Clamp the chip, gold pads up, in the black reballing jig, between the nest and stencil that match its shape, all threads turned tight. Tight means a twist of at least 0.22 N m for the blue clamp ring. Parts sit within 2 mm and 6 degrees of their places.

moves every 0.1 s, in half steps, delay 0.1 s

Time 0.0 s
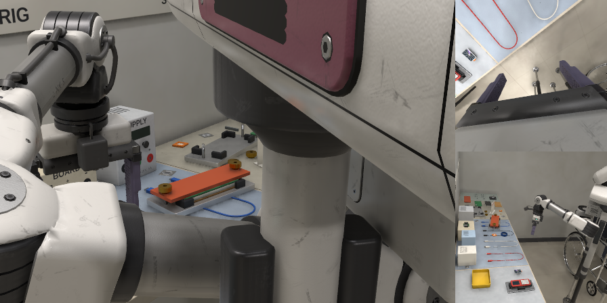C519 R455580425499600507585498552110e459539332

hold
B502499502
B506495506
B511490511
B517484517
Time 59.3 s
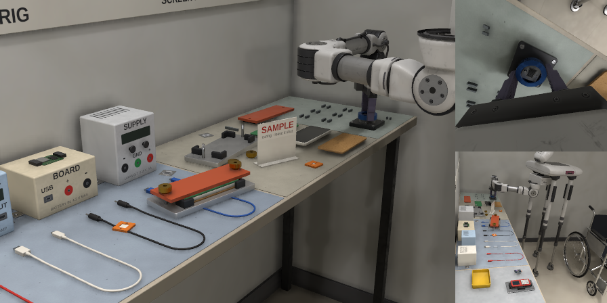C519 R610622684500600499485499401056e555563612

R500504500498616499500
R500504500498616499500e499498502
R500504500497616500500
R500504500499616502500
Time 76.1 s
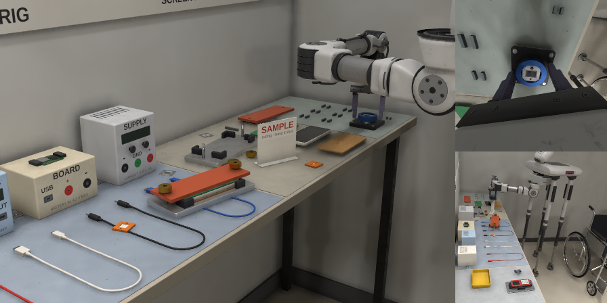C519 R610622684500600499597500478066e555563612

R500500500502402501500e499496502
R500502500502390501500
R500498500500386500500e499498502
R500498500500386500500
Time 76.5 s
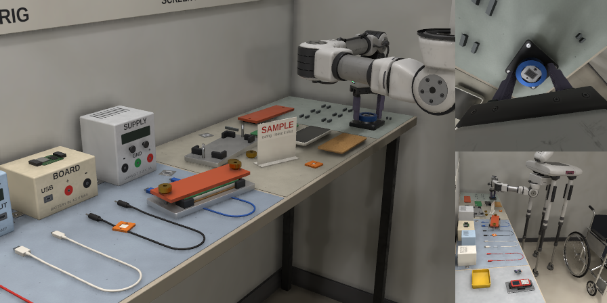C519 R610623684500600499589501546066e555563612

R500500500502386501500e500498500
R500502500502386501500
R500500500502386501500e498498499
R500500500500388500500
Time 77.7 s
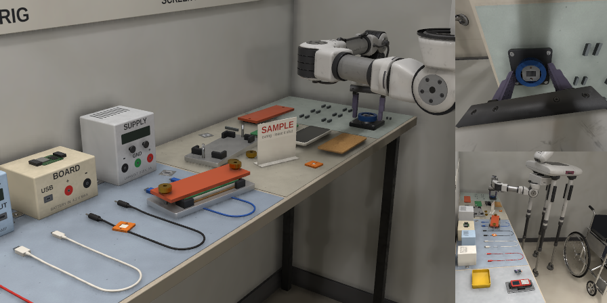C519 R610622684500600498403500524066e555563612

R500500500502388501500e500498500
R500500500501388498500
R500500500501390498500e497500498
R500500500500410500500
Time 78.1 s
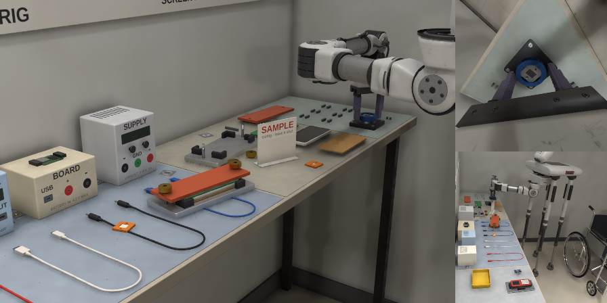C519 R610622684500600499421499439066e555563612

R500500500502438501486
R500500500500486500500
R500500500500532500500e498496499
R500500500500570500500
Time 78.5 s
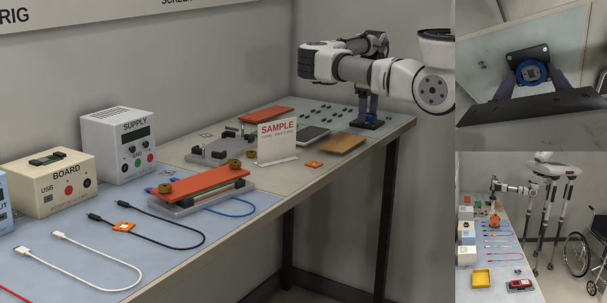C519 R610622684500600499435499424064e555563612

R500500500500592500500
R500500500497602500500e502498501
R500500500497602500494
R500500500498602499500e499494502
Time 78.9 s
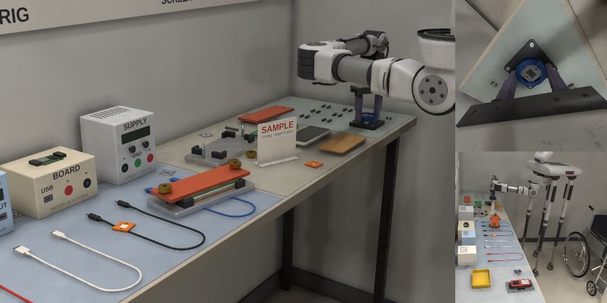C519 R610622684500600499402500478057e555563612

R498500499500604500500
R498500499500604500500
R498500499497604500500e500500500
R498500499497602500500
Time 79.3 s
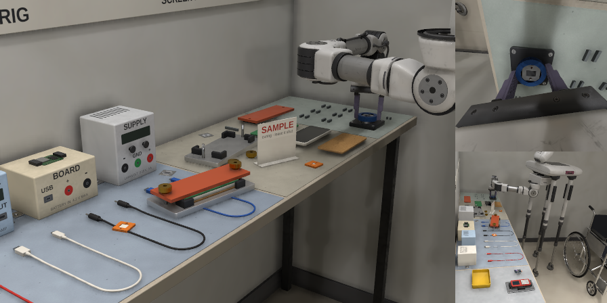C519 R610623684500600499413500549057e555563612

R498500499497602500500e500496500
R498500499498604499500
R497498500498604499500e499496502
R497498500498602499500
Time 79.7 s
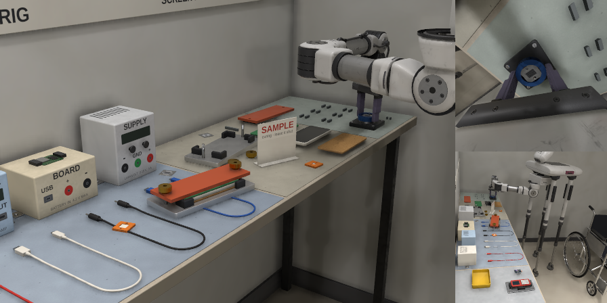C519 R610623684500600499478501598057e555563612

R497498500497602500500
R497498500497604500500e500498500
R497500500497602500500
R497500500497594500500e499494502
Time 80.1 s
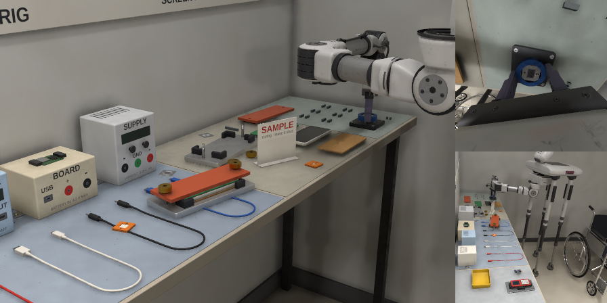C519 R610623684500600499541501591057e555563612

R499500502499584502500
R500500500500580500500
R501500498498580499500
R501500498497578500500e500496500
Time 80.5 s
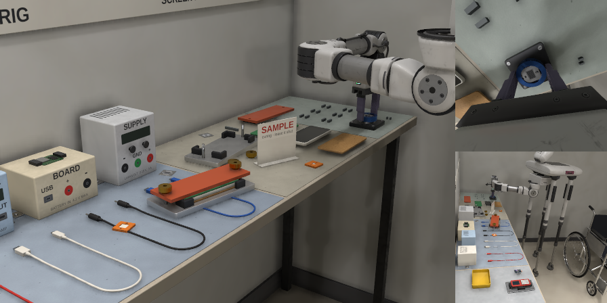C519 R610623684500600499588500547057e555564612

R498500499497578500500
R498500499499562502500
R498500499500542500500
R498500499499522502500
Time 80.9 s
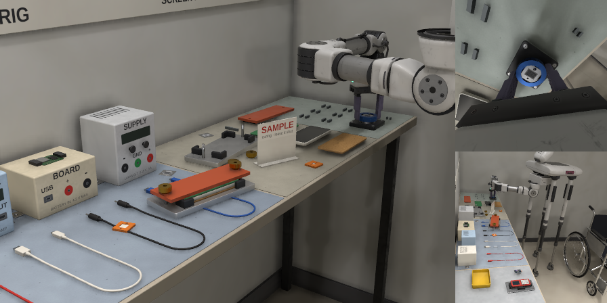C519 R610622684500600499600500509057e555563612

hold
hold
R500500500500504500518
hold
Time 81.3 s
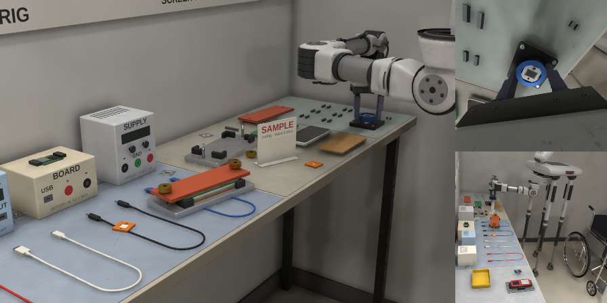C519 R610622684500600498600500503057e555563612

hold
hold
R500496500
R500480500
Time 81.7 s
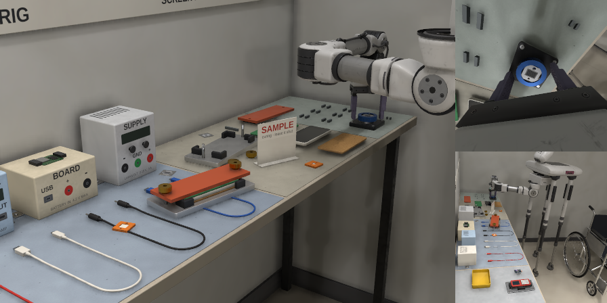C519 R610622684500600498600500502075e555563612

R500460500502500501500
R501436493510500500500e486462489
R501420486520500501500e471454475
R500412474533500501500e452456454
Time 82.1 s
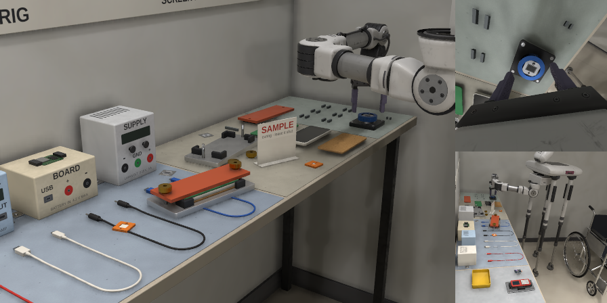C519 R610610683500600506600500502075e552557609

R500418464544500499500e439462436
R501422460554500500500
R501430457556500501500
R503440461551500500500
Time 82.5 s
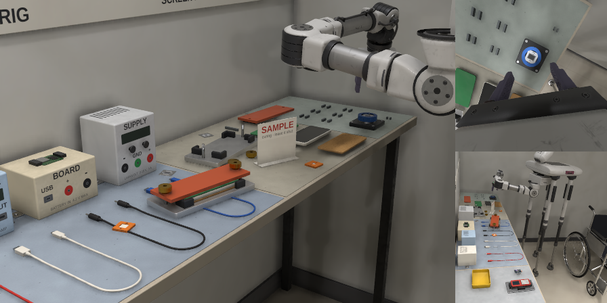C519 R610596676500593536600499502075e539550595

R503452467544502499500
R501464476533502501500
R501474483524500501500
R500488490513500500500
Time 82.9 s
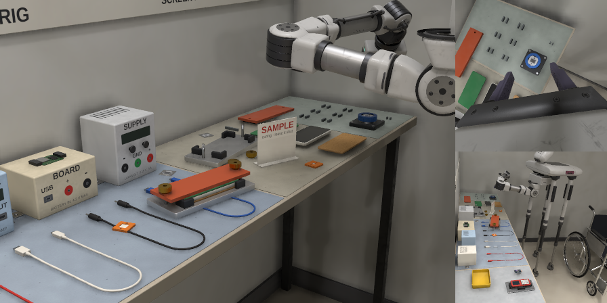C519 R610586670500579561600499502075e533550585

hold
R500500500
hold
hold
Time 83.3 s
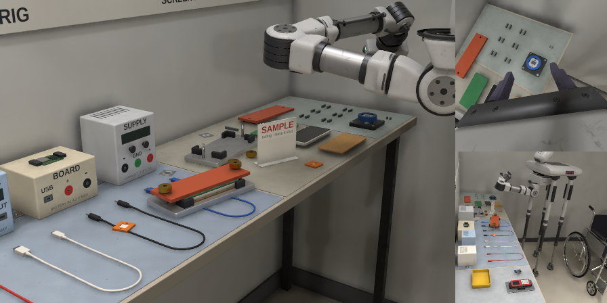C519 R610585669500577564600498502075e532550585

hold
hold
hold
hold
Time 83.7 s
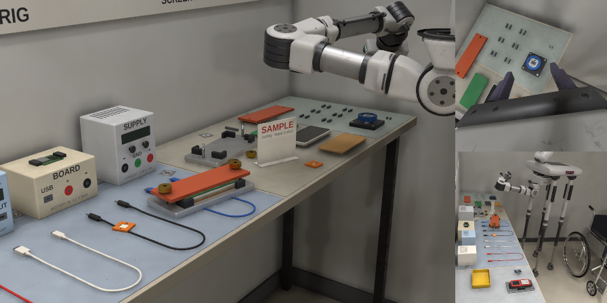C519 R610585669500577564600498502075e532550585

hold
hold
hold
hold
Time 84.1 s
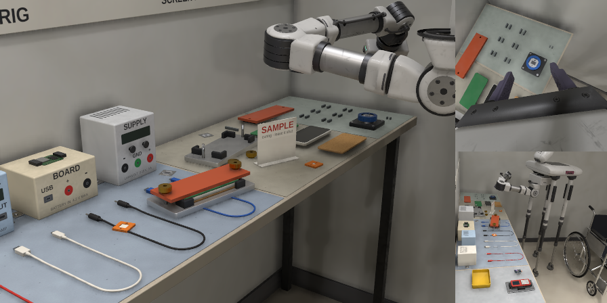C519 R610585669500577564600498502075e532550585

done
